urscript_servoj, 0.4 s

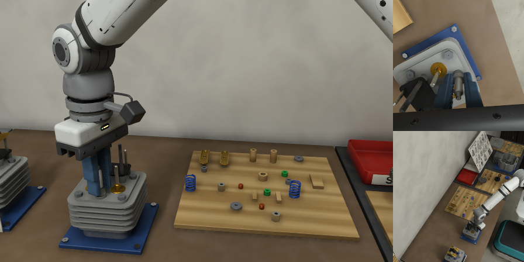R joints -57 41 85 0 54 168, 396 513 113, 0 0 -100, -93 37 0, 15. Torso joints 534. Base. Camera -137 285 450, 91 12 -40, 13 -99 0
servoj([-0.9917, 0.7159, 1.4777, 0.0002, 0.9504, 2.9390])
rq_move(220)
set_torso([0.534])
set_base([0.000, 0.000, 0.0000])

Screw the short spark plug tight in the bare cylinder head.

servoj([-0.9917, 0.7166, 1.4770, 0.0003, 0.9506, 2.9417])
rq_move(185)
